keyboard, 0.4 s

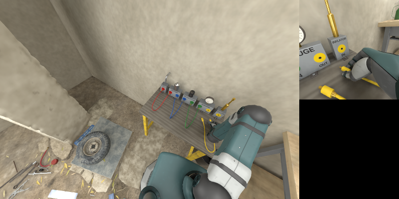R 559 843 397, -3 64 77, 100 -1 4, 5, tips 17 33 125, 16 62 127, 7 43 74. Base. Camera 856, 0 79 61, 100 0 0

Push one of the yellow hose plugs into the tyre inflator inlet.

> x5 thumb 2 14 -6 index 2 -13 -6 middle 0 0 -4
